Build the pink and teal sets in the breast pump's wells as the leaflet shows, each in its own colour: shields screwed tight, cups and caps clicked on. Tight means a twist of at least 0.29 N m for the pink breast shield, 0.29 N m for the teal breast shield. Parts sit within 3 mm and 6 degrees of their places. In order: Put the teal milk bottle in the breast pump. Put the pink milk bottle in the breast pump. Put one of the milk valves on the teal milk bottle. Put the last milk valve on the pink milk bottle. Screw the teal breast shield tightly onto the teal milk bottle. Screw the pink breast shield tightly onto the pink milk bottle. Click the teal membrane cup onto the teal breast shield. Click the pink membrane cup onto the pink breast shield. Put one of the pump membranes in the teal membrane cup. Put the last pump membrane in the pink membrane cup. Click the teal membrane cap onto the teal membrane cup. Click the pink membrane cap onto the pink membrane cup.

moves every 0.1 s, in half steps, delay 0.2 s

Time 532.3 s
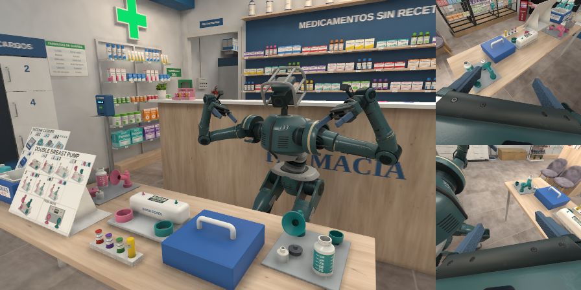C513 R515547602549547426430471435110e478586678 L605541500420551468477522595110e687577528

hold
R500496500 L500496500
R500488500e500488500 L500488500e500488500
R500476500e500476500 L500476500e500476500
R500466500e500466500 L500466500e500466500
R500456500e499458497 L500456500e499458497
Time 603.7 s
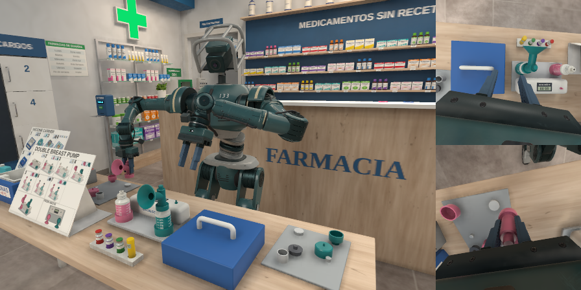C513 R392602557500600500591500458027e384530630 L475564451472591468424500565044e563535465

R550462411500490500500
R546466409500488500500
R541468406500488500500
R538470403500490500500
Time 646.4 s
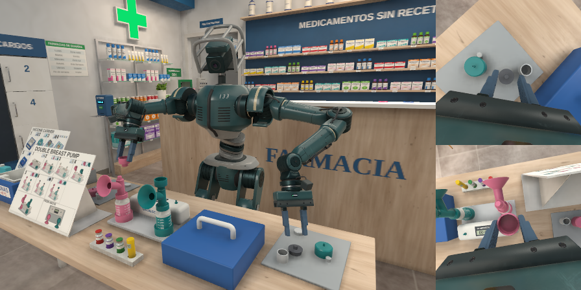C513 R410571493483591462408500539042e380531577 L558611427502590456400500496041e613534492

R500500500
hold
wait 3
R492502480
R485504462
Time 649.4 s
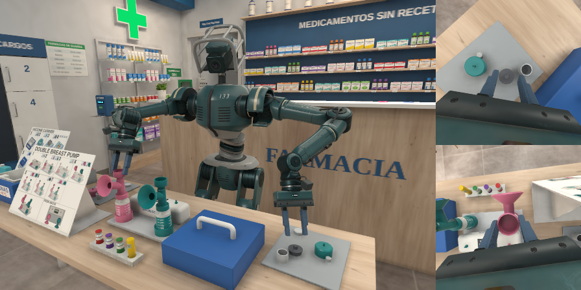C513 R409579480485591461407500536042e384535568 L558611427502590456400500497041e613534492

hold
hold
hold
hold
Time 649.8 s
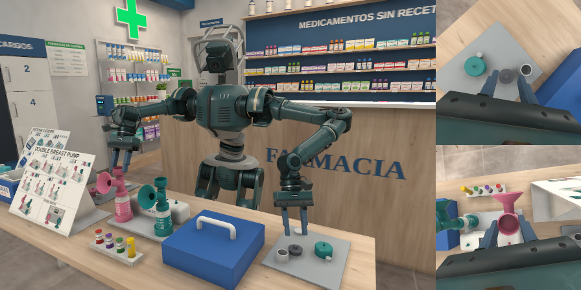C513 R409576480485591461407500536042e384534568 L558611427502590456400500497041e613534492

hold
R500510500
R500518500
R500514500
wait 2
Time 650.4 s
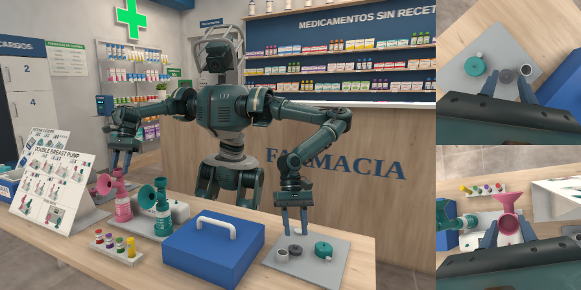C513 R409579480485591461407500536042e384535568 L558611427502590456400500497041e613534492

R500500500500500500514
hold
hold
hold
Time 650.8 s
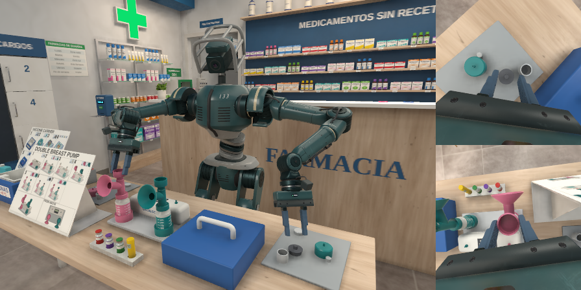C513 R409579480485591461407500536052e384535568 L558611427502590456400500497041e613534492

R500496500 L500504500500500500484
R500472500 L500522500
R497448505500502500500 L501542498
R485450531500508500500 L501546498
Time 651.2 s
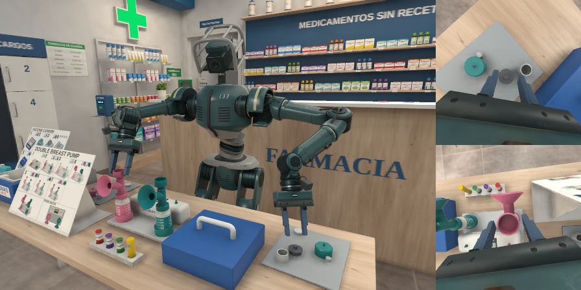C513 R409579480485591461407500536056e384535568 L558611427502590456400500497040e613534492

R470468559500514500486 L500538500500500500474
R456492583499520502500 L497522501
R448510595499522502500
R443522599500522500500e482496602
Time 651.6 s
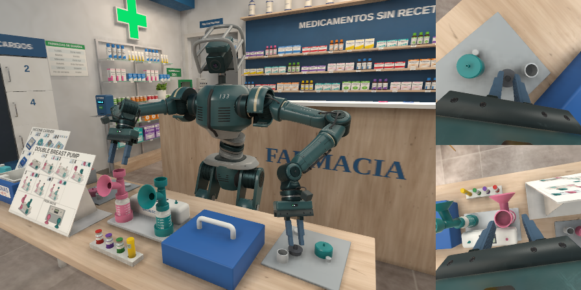C513 R405569488482591462410500543049e380531578 L558620427501590456400500496013e611538491

R441528596500524500500
R436534591500524500500
R431540587500522500500
R426542580500522500500
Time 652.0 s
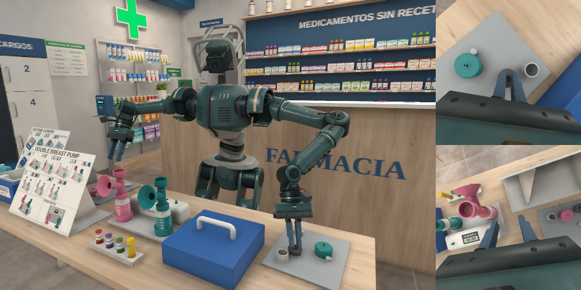C513 R394573506476590464417500556042e377531595 L558620427501590456400500496011e611538491

R423542576500524500500
R417544571499524502500
R413546565499524502500
R412548558499522502500
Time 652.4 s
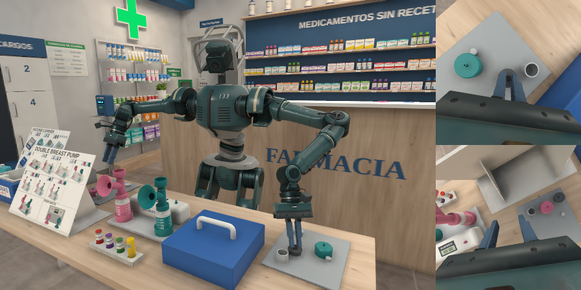C513 R378582524470590468428500569042e379530615 L558620427501590456400500496011e611538491

R408550553499522502500
R408552549499524502500
R407554546499524502500
R408556540499524502500
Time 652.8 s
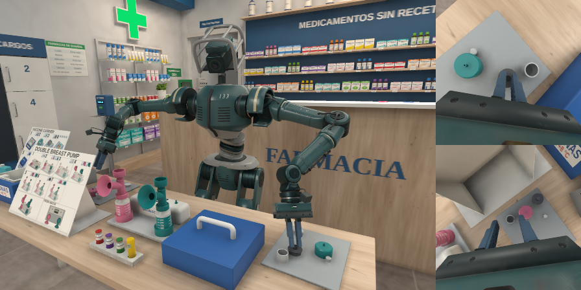C513 R360592537464590473440500580042e382529625 L558620427501590456400500496011e611538491

R414560536499522502500
R431560529500520500500
R450554520500516500500
R476534508
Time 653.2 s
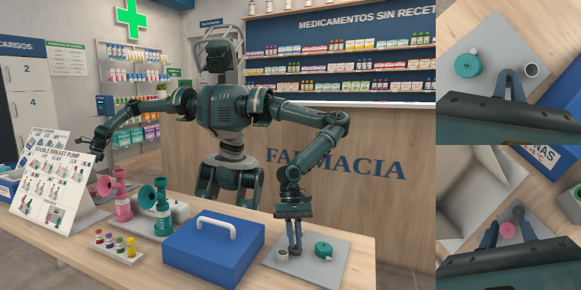C513 R338606547459589480457500590042e382531624 L558620427501590456400500496011e611538491

hold
R501500498
hold
hold
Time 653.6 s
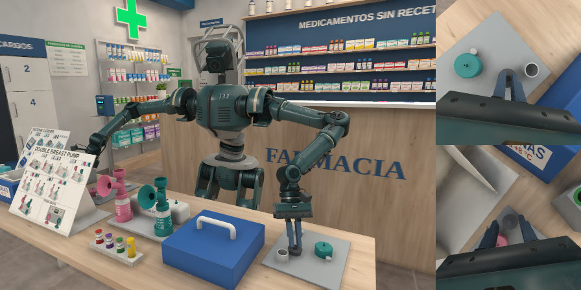C513 R333612549458589482461500592042e381533623 L558620427501590456400500496011e611538491

hold
hold
R501500498
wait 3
L494472504500504500500
L483442507500510500500
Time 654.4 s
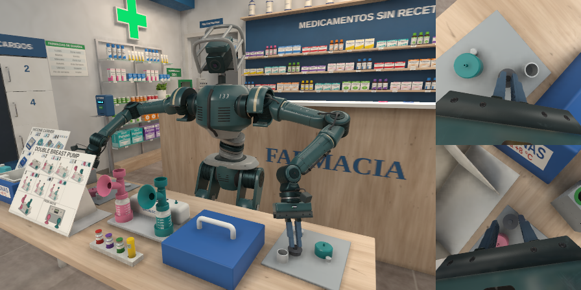C513 R334612548458589482461500592042e381533623 L558620427501590456400500496011e611538491

R500498500 L457422515500516500500
L433424523500522500500
L417430529501524498500
L410434530500526500500
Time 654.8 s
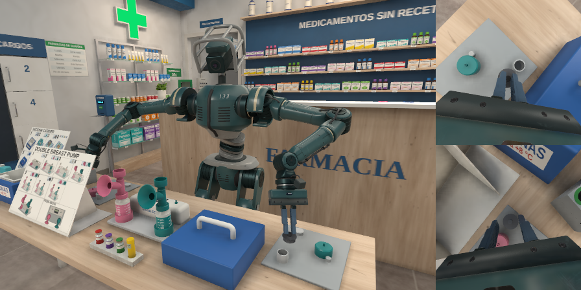C513 R334612548458589482461500592042e381533623 L549606430497590456400500508011e612534491

L407438533500526500500
L407442533502524501500
L404446534502524501500e457512461
Re497492496 L406448534500524500500
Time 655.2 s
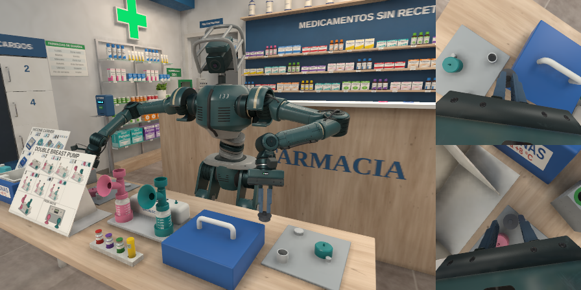C513 R334611548458589482461500592042e381533623 L532594436490590457403500524011e609536488

L403448535500524500500
R500500500 L403450535500524500500
L400454536500526500500
L400454536500526500500
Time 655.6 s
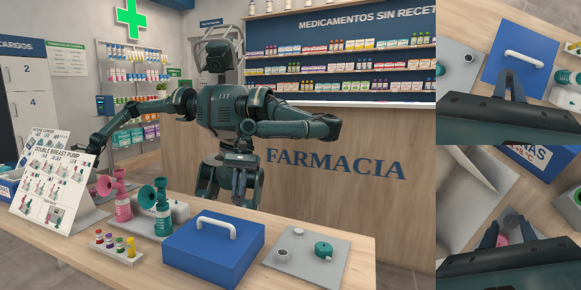C513 R333611548458589482461500592042e381532622 L512583443482590460409500541011e598538479

L400456536502524501500
L402458537502524501500
L399460538499524502500
L399460538499524502500
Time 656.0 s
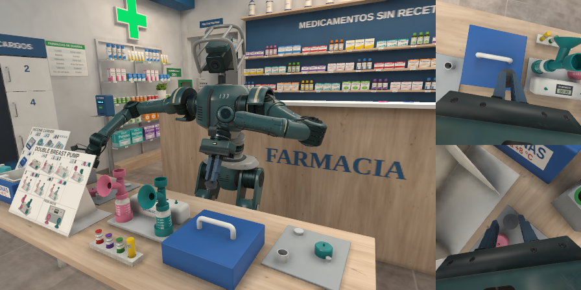C513 R334612548458589482461500592042e381532622 L491573451475590464418500557011e581540470

L398464537500526500500e404482483
L402472537500524500500
L418486532499520502500
L440500524499516502500
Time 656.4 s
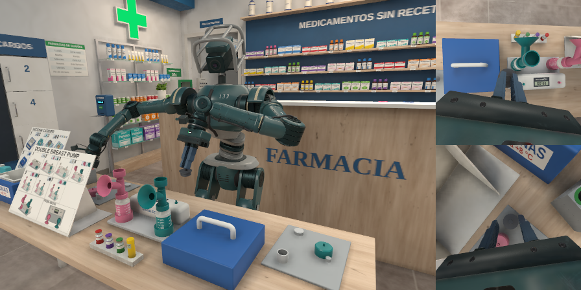C513 R334612548458589482461500592042e381532622 L470565459469590469430500571011e561538465

L468504511
L489502504
hold
hold
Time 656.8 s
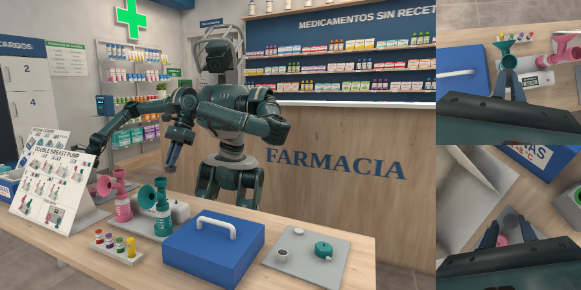C513 R334612548458589482461500592042e381532622 L459565463466590472436500577011e549537465

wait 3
L482506482
L465510467
L463516467
L472520475500500500500
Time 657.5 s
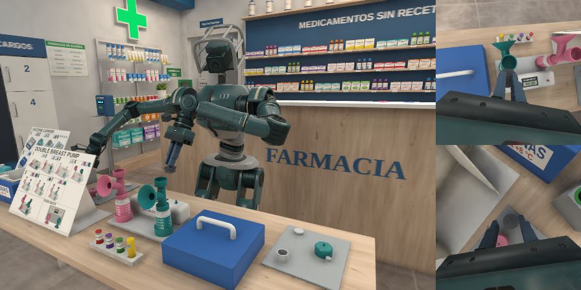C513 R334612548458589482461500592042e381532622 L457566461466590472436500577011e546538465

L485522486
L495522496
L500522500
L502520501
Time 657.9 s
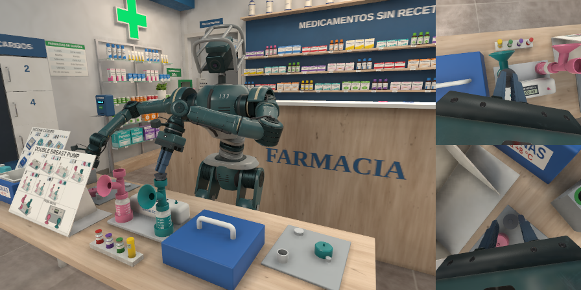C513 R334612548458589482461500592042e381532622 L452569456466590472436500577011e543539466

L500514500
hold
hold
L500508500501500498514
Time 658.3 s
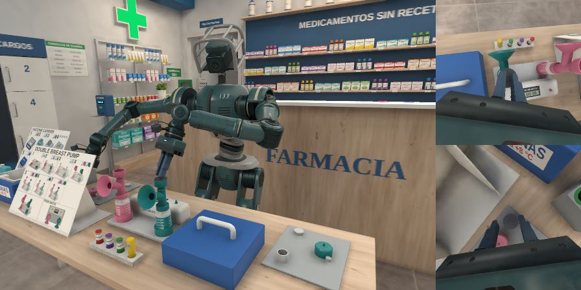C513 R334611548458589482461500592042e381532622 L452572456466589471436500577011e544540466

hold
hold
hold
R500502500500502500483 L500496500
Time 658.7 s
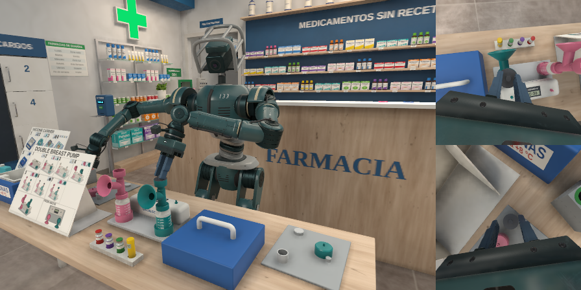C513 R334612548458589482461500592042e381532622 L452573456466590472436500577025e543541466

R497522501 L503474499500498500500
R497542501 L513454495500494500500
R497546501 L543454490500488500500
R500538500499500502475 L577470479500482500540
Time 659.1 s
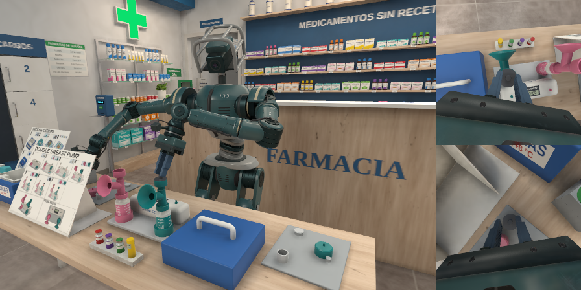C513 R333616548458589483462500593025e381533621 L453568456467590471435500576025e544538466

R501520498 L600490473500476500500
L609508473500476500500
L611516473500476500500
L610522471500474500500
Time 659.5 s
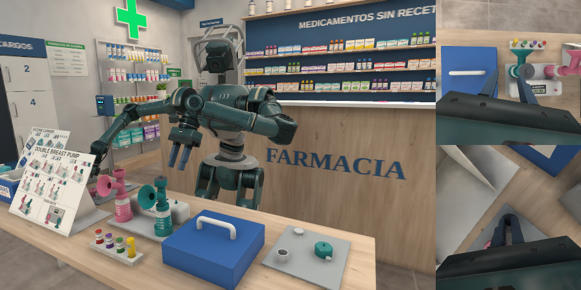C513 R333621548457589482462500593011e380535619 L472565451471590466424500565049e560537465

L610526471500474500500
L609530473501476498500
L609532473501476498500
L607532472500474500500
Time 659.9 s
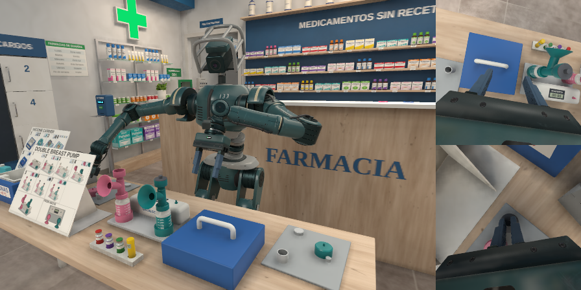C513 R333621548457589482462500593011e380535619 L492570446477589462414500552065e575539468

L606534473500474500500
L606536473500476500500
L606538473500476500500
L606538473500474500500
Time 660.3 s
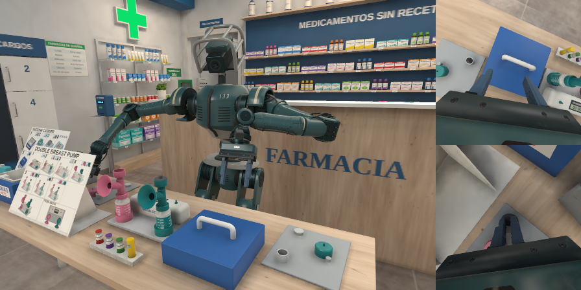C513 R333621548457589482462500593011e380535619 L518578439485590458406500533065e599537480

L603540474501474498500
L603542474499476497500
L605546475498476499500
L604546477500476500500
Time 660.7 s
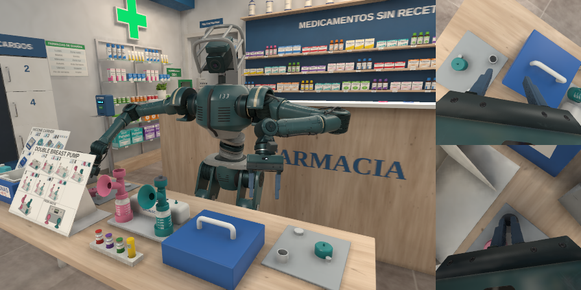C513 R333621548457589482462500593011e380535619 L537585435492590457401500517065e609534488

L603548476500474500500
L601550475500474500500
L598556476500476500500
L590558479500476500500
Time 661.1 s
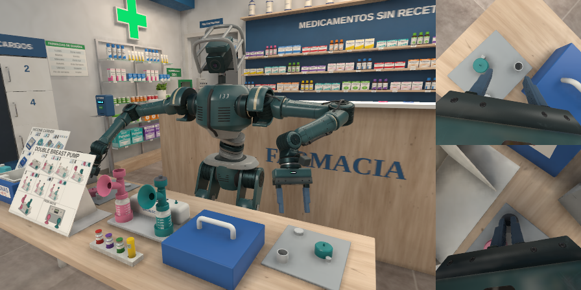C513 R333621548457589482462500593011e380535619 L559596429501590456400500498065e617528496

L574560485498478499500
L550554489498484499500
L525534494500490500500
hold
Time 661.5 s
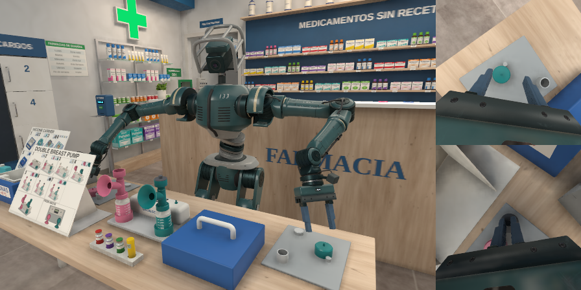C513 R333621548457589482462500593011e380535619 L578609425508589456402500481065e619527499

hold
L500500500
hold
L500500500
R499502502
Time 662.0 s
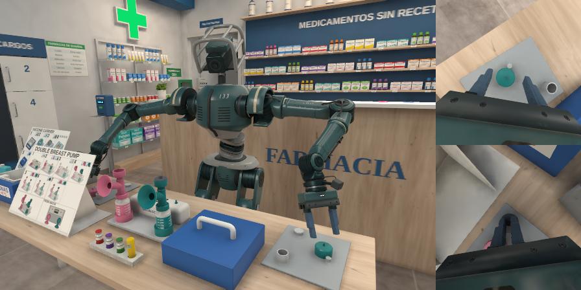C513 R333621548457589482462500593011e380535619 L579611425509590456402500479065e618527499

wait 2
R505474498501496498500
R513444491501490498500
R532424475500486500500
R552426461500482500500
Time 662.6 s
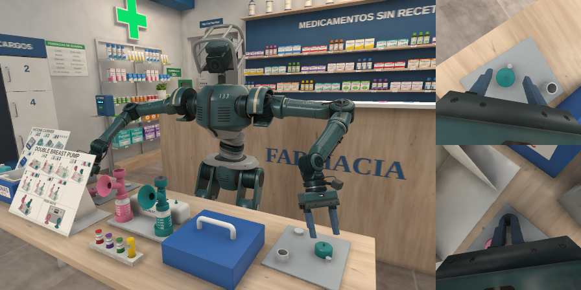C513 R334618548458589482460500592011e381535620 L578611425509590456402500479065e619527499

R564430451500478500500
R568436446500476500500
R571440445500478500500
R574442443500478500500
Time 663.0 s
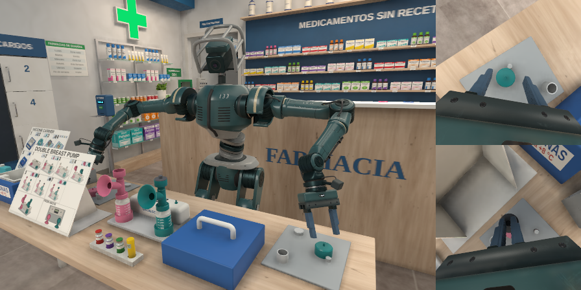C513 R347600538462589475446500584011e381530623 L579611425509590456402500479065e619527499

R577446442500478500500
R577448442500478500500
R577450442500478500500
R577452442500478500500
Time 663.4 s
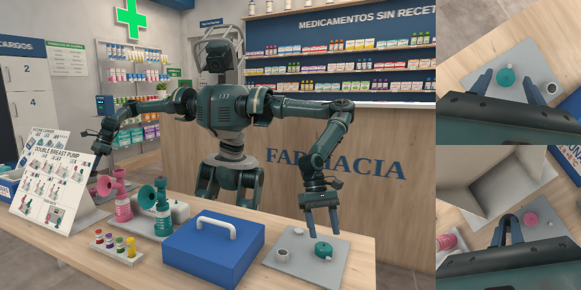C513 R363588526466589469433500574011e380531618 L579611425509590456402500479065e618527499

R580452441500478500500e489496444
R580454441500478500500
R581454439500478500500
R581456439501478498500
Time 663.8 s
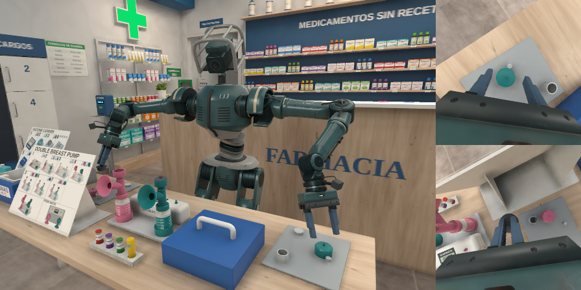C513 R378579515470589465423500564011e378531610 L579611425509590456402500479065e619527499

R581460439501478498500
R582460440500478500500
R585466439500478500500
R581470439500478500500
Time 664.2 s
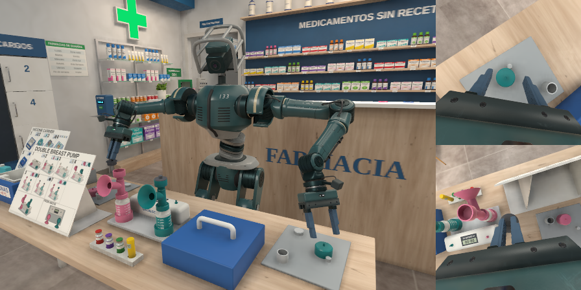C513 R395570502477589461414500551011e377531594 L579611425509590456402500479065e619527499

R566486450500482500500e513490437
R548498465498486499500e512494457
R527504482
hold
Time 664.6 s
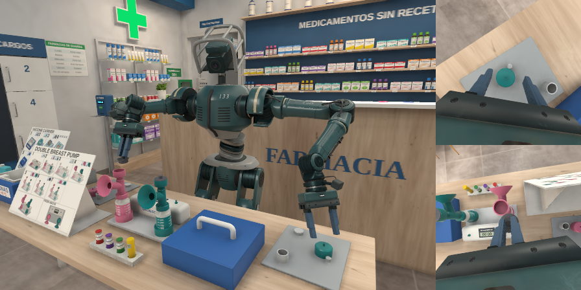C513 R412566490483589458407500537011e380529576 L579611425509590456402500479065e619527499

hold
hold
hold
hold
hold
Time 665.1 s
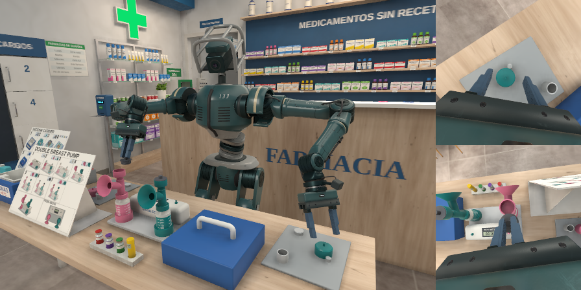C513 R413566489484589457407501536011e381530575 L579611425509590456402500479065e618527499

R489502477
R481506456
R481514453
R486520464499500502500
R492522480
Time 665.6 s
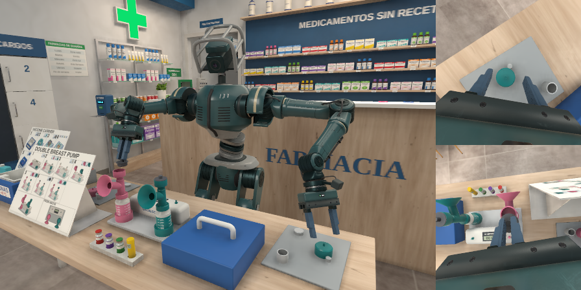C513 R410567484484589457407501536011e382530572 L579611425509590456402500479065e618527499

R496522494
R501520498
R500520500
hold
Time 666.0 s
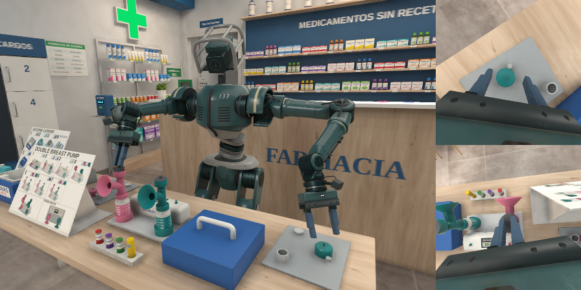C513 R409572480483589457407500536011e383532569 L579611425509590456402500479065e618527499

R499506502
hold
hold
R500506500503500499514
hold
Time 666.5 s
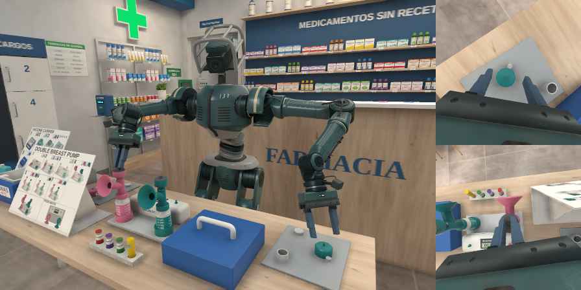C513 R409573480483588456407500536011e383533570 L579611425509590456402500479065e618527499

hold
hold
R499486502 L500510500
R497464505500504500500 L500528500
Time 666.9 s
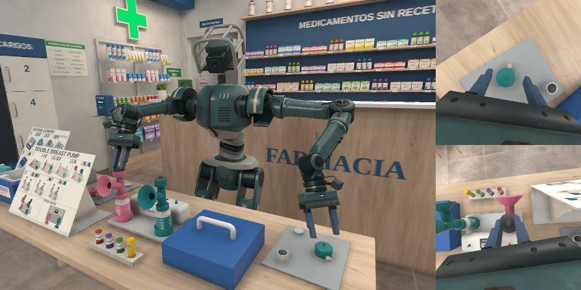C513 R409574480484589457407500536025e383533570 L579611425509590456402500479065e618527499

R491458524500510500500 L502542501
R479474557500516500500 L502544501
R468496585500522500540 L502540501
R459518598500528500500 L499534502
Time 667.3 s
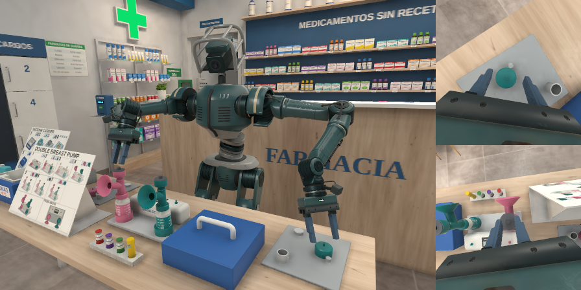C513 R408568482482589458408500539025e382531571 L579616425509590457402500479065e618529497

R454532600501530498500 L500524500500500500497
R450540598503530499500 L500510500
R446544594503530499500 L500502500500500500497
R440548587500530500500
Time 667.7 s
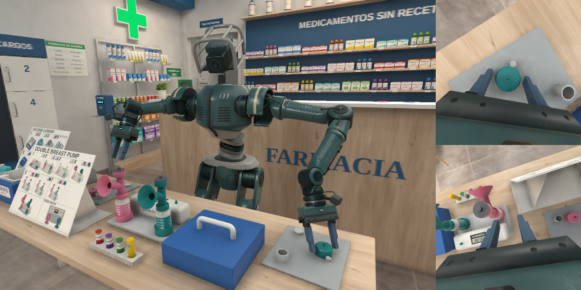C513 R399572504474589462418501558048e377532593 L579623425509590456402500479062e616533496

R435550580500528500500 L500500500501500498497
R429552574503528499500
R423556567503530499500 L498498499500502500497
R419556561500530500500
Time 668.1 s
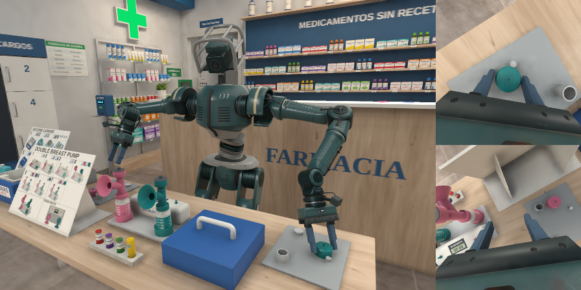C513 R387580520467589468431500572065e378532607 L579624425509590457402500479057e616533496

R416556555500528500500 L500500500500500500497
R414558550500528500500
R414562545500530500500 L500500500500500500497
R414564541500530500500
